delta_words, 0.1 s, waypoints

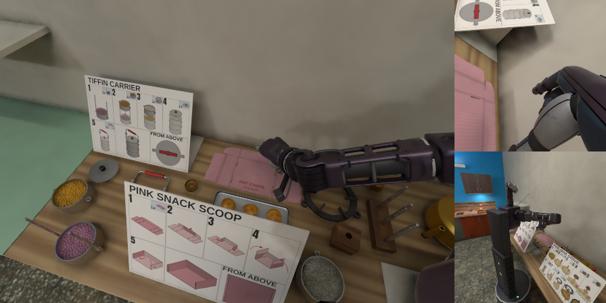R 117 495 364, 11 91 40, -64 -24 73, 60, tips 12 -10 103, 13 87 104, 5 37 62, -8 34 56, -18 32 50. Base. Camera 694, 0 78 62, 100 0 0

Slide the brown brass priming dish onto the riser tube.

R left 14 down 4 away 1 ccw 1 tipright 1 close 7t500504501i499495501m500499501r500500499l499500499 B500501500
